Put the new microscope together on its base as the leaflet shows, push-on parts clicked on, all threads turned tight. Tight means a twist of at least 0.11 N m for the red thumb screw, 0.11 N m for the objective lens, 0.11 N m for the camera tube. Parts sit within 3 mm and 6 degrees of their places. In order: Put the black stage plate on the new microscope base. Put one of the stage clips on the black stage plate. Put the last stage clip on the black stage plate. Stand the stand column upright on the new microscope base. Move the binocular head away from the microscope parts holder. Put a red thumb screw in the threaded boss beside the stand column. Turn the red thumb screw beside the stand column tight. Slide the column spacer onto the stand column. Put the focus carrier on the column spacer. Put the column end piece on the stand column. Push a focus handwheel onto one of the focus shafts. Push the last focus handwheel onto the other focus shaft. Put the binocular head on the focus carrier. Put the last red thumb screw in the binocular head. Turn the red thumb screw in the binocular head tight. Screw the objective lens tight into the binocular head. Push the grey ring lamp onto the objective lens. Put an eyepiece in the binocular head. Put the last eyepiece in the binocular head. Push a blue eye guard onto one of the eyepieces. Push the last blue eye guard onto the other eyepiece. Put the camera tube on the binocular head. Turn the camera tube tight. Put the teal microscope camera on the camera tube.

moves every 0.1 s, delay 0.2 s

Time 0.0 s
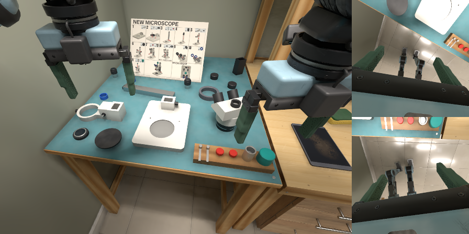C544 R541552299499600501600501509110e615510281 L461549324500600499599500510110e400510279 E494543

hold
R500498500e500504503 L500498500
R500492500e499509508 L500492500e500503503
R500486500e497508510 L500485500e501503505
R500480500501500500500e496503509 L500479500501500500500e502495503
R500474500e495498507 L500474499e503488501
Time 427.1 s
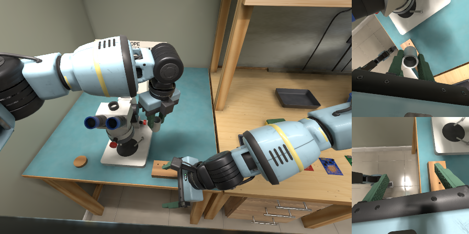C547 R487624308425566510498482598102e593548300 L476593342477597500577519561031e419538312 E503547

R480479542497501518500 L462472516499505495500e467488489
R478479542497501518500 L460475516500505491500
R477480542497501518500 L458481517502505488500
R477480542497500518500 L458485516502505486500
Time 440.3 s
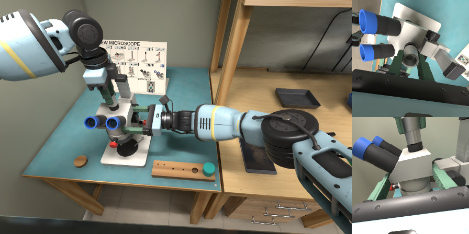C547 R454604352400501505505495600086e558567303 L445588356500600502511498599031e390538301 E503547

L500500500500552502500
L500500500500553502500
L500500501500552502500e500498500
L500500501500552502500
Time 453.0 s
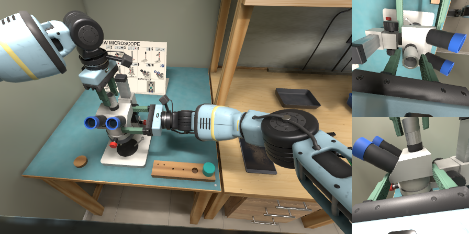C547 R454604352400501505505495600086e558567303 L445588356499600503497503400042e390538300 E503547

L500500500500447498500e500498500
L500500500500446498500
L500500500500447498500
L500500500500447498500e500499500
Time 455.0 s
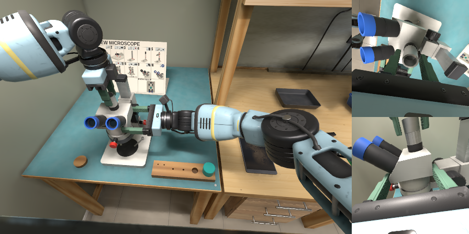C547 R454604352400501505505495600086e558567303 L445588355500600502497498600042e390539300 E503547

L500500500500500501495
L501500500500500500495
L500500500500500500495
hold
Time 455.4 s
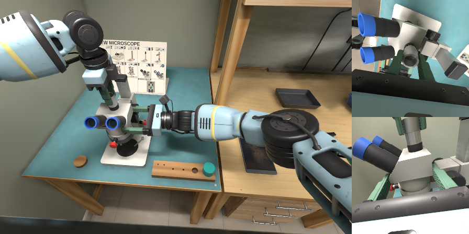C547 R454604352400501505505495600086e558567303 L445588355499600502497498600032e390539301 E503547

L500500500500500500495
L500500500500504500500
L500500500500521500500e499497499
L500500500500540501500
L500500500500550502500
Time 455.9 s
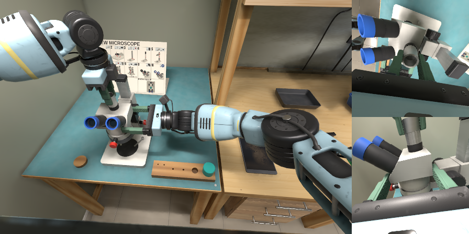C547 R454604352400501505505495600086e558567303 L445588355499600502510498599031e390538300 E503547

L500500500500551502500
L500500500500551502500e500499500
L500500500500551502500
L500500501500551502500
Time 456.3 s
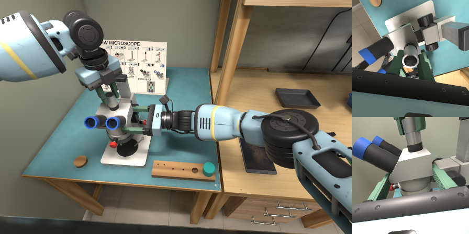C547 R454604352400501505505495600086e558567303 L445588355499600502576499565031e390538300 E503547

L501500501500551502500e501499500
L501500501500551502500
L501500501500551502500
L501500500500551502500
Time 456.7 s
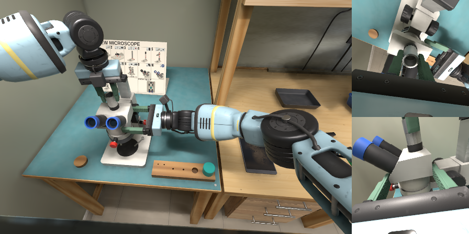C547 R454604352400501505505495600086e558567303 L445588356499600502599501484031e390539301 E503547

L501500500500551502500e500498500
L501500500500551502500
L501500501500551502500
L501500500500551502500
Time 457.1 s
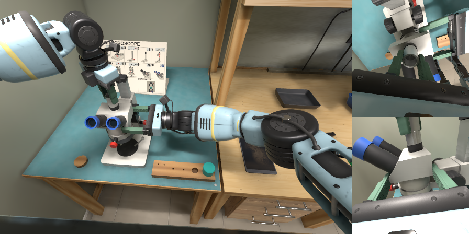C547 R454604352400501505505495600086e558567303 L444588356499600503568503426031e390539300 E503547

L501500500500552502500e500498500
L501500500500552502500
L501500500500551502500
L501500500500550502500
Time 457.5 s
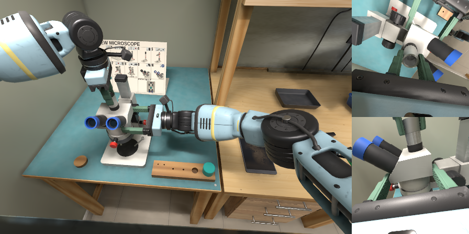C547 R454604352400501505505495600086e558567303 L444588356499600503496503400031e390539300 E503547

L501500500500551502500e500497500
L501500500500552502500
L501500500501552502500
L501500500501552502500
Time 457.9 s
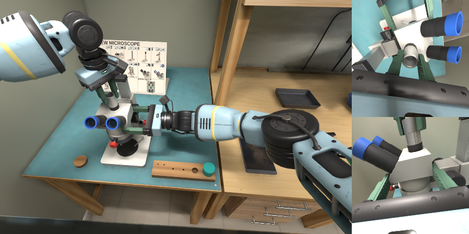C547 R454604352400501506505495600086e558567303 L445588356499600502428501430031e390538301 E503547

L500500500500552502500e500498500
L500500500500553502500
L500500500500549501500
L500500500500531501500
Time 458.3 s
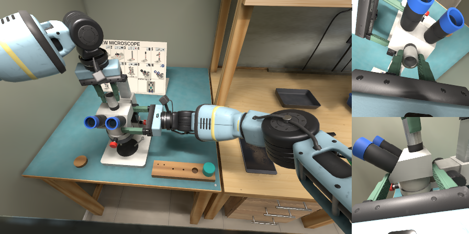C547 R454604352400501505505495600086e558567303 L445588355499600503400499499032e390538300 E503547

hold
L501500501500503500500
hold
hold
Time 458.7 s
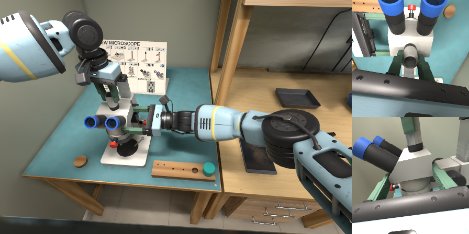C547 R454604352400501505505495600086e558567303 L445588356499600502403499526031e390539301 E503547

R501500500500499500516 L500500500500500500511
hold
hold
hold
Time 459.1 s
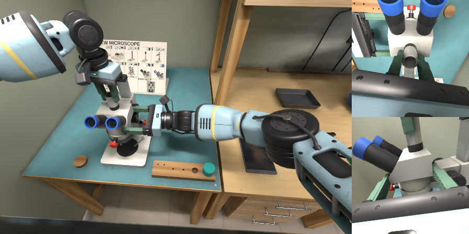C547 R454604352400501505505496600102e558567303 L445588355499600502403499526031e390539300 E503547

hold
hold
hold
hold
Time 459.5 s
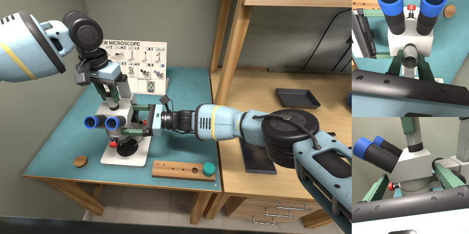C547 R454604352400501504504495600102e558567303 L445588355499600502403499526042e390539300 E503547

R501500500 L500498500
R511500500 L501488499
R522500501500501500500 L502475499
R531498512501504499500 L506463497500496499500e504482501
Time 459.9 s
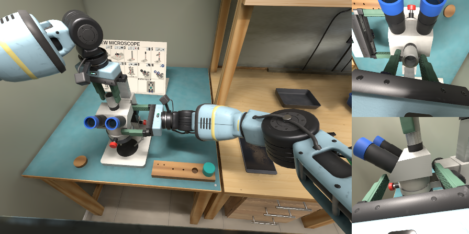C547 R456604352400501504504495600102e560567303 L445586355499600502403499526042e390538300 E503547

R535496524501507498500 L512457496499491498500e508477502
R536494534502509497500 L519455494499487497500
R535493539502510497500 L524458492498484497500
R535492540502510497500 L528464491497482497500
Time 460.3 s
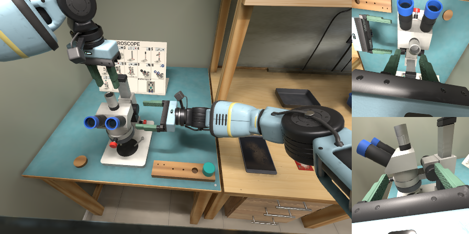C547 R473602363401504516516493599102e570564303 L451566353502600502401502511042e394529302 E503547

R536490540502510497500 L531471490496482497500
R537489538503511498500 L531480489496484498500
R538488536503511498500 L529489489496485499500
R539486535502511498500 L533496488495485499500e520493506
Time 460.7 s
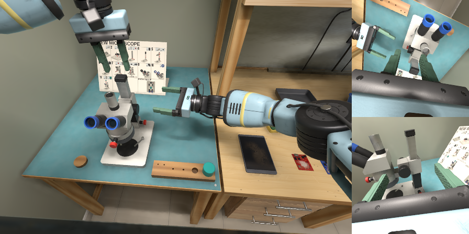C547 R487598378405506529529489595102e575560303 L463555350505600498401505488042e402523305 E503547

R539484534502510498500 L538501487494484498500e522494507
R540484532503510498500 L541508486494483498500
R540484530503510499500 L542514487495482499500
R539480528503510499500 L543519489496482499500
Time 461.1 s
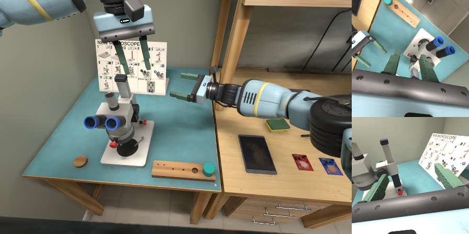C547 R504592392411508544543485589102e580557303 L479555344508599492407505464042e412521308 E503547

R537483523502509499500 L541525492497482498500
R529487518502507500500 L540531495498481497500e520512506
R520491513501505500500 L539535497499481497500e520513505
R508496506 L537539499499482497500e519517505
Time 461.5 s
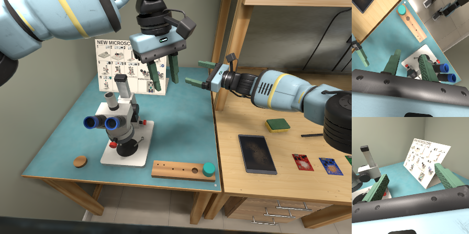C547 R521584403418507556554481582102e584554303 L499568340514599491423505436042e422526311 E503547

R502499501500501500500 L534543501500483496500e517521505
L531545500500483496500e514523504
L528545499500483496500e513524503
L525548497499484496500e511526502
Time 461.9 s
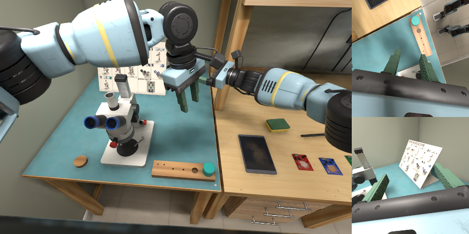C547 R522583404419507558556481581102e585553302 L514587339520598495443508418042e430534313 E503547

L522548495498484495500e509527501
L518549492498484496500e507528499
L516550490497484496500e506528498
L514552488497484496500e505529497
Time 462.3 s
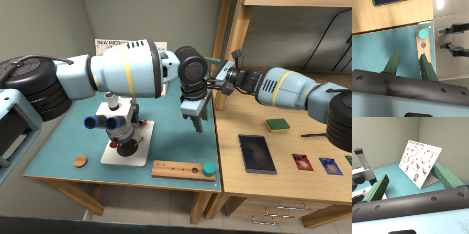C547 R522583404419507558556481581102e585553302 L522606337526597498462508408042e435546314 E503547

L510551487496485496500e504530496
L508549486496486497500e503529495
L507545487496487497500e503528495
L505536488497490498500e502522495
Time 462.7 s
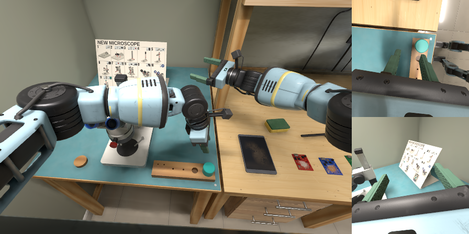C547 R522583404419507558556481581102e585553302 L527631331532595499487503401042e437559312 E503547

L503524492498493498500
L501511497
L499504499499499500500
hold
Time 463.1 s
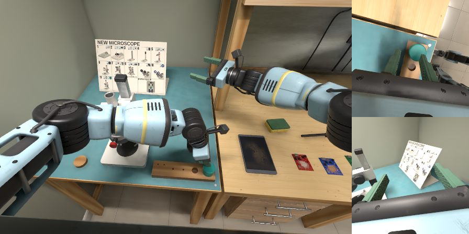C547 R522583404419507558556481581102e585553302 L529639328534594499496501400042e438566310 E503547

hold
L500503491500500500516
L500507484
L503514487
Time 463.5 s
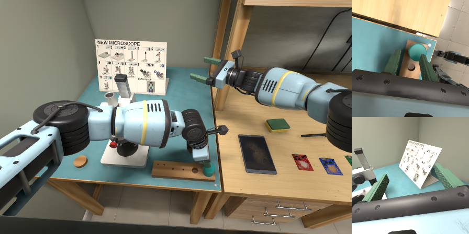C547 R522583404419507558556481581102e585553302 L528640326534594499496500400044e437566310 E503547

L506519494
L507520498
L506517500
L504509501
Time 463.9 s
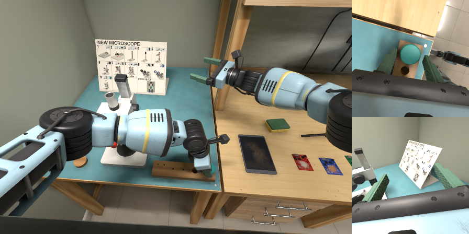C547 R522583404419507558556481581102e585553302 L530647322534594499496500400058e440571308 E503547

R500500500 L501503500
hold
hold
L500500500500500500478
hold
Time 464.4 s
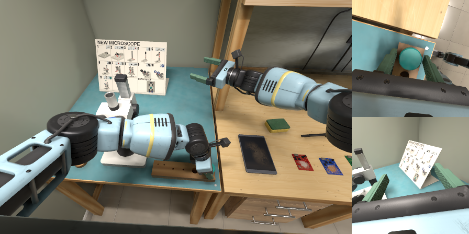C547 R522583404419507558556481581102e585553302 L531649323534594499496500400058e441573308 E503547

hold
hold
L500498500
L500489500
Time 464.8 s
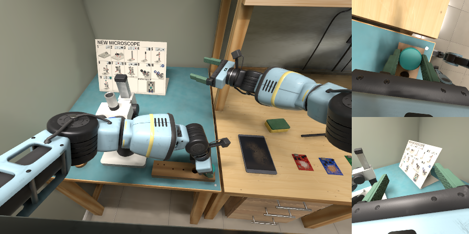C547 R522583404419507558556481581102e585553302 L531649323534594499496500400045e441573308 E503547

L499478500e496485506
L496473500
L490473501
L480472504
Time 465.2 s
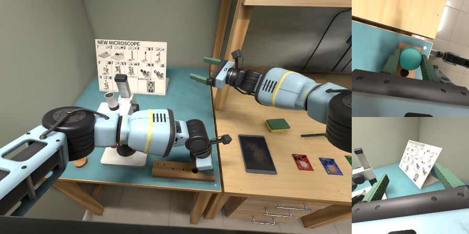C547 R522583404419507558556481581102e585553302 L531642323534594499496500400045e439567310 E503547

L472469507
L466465509
L464463511e463476501
L463462513500501500500e463475498
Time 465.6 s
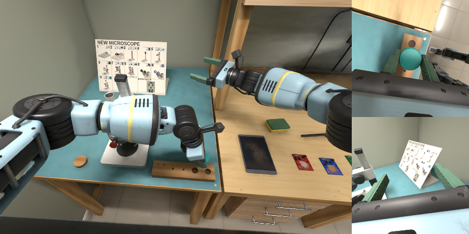C547 R522583404419507558556481581102e585553302 L519628325534594499496501400045e427560311 E503547

L463462514e465477496
L463462515500500500500e466478493
L462463515e467480492
L462462514501500500500e469481490
